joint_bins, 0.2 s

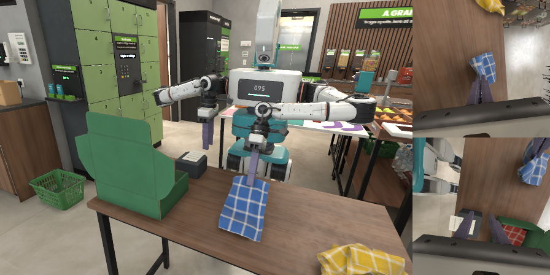R joints 78 39 -66 119 90 -109 163, 378 -149 182, 0 0 -100, 100 9 0, 45. L joints 91 27 -96 112 62 -83 -1, 499 73 125, 45 1 -89, 89 2 45, 3. Torso joints 403. Base. Camera 1186 205 558, -85 -38 -36, -42 91 2

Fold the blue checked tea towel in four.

128 128 128 128 128 128 128 90 124 128 122 141 114 126 143 6 128 128 128 128
